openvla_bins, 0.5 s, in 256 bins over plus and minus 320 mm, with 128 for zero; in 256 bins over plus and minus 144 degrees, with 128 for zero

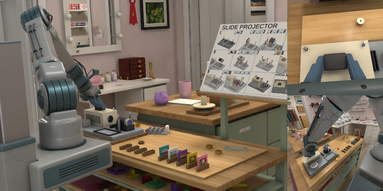R -210 51 2020, 47 72 52, 68 9 -73, 44. Base. Camera 505, -5 -98 -17

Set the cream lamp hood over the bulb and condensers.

128 126 128 128 128 128 136 128 128 128
